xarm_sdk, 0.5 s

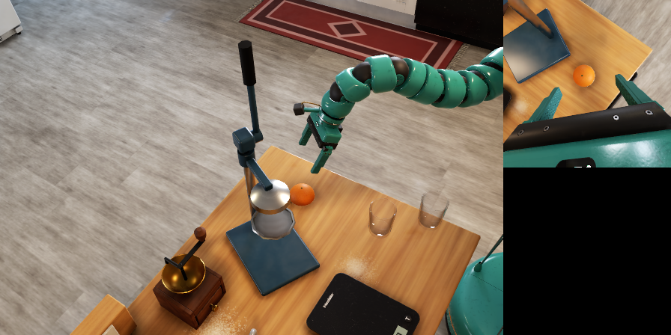R 796 -213 143, 41 4 -91, 5 -100 -2, 100. Camera 1017 683 1142, -5 -66 -75, -98 17 -9
arm.set_servo_cartesian([796.2, -212.7, 143.3, -178.9, -24.3, 2.4])
arm.set_gripper_position(773)

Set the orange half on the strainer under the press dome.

arm.set_servo_cartesian([807.0, -196.1, 77.2, -179.7, -41.7, 4.7])
